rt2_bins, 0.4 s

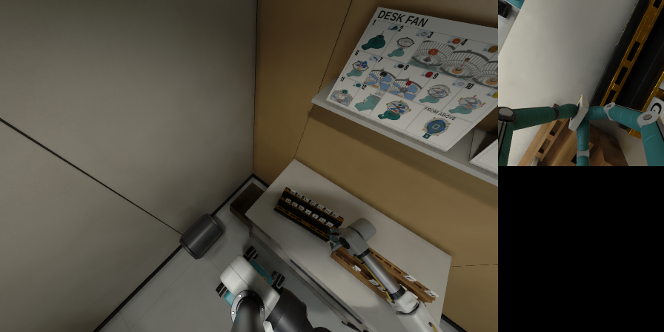R 460 -195 122, 0 0 -100, 100 4 0, 3, tips 0 -10 197, 4 5 197, -4 5 197. Base. Camera 34 37 1127, 41 38 -83, 67 -74 -1

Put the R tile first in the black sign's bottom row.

0 130 216 128 128 127 134 195 128 128 128 128 128 128 128 128 128 128 128 128
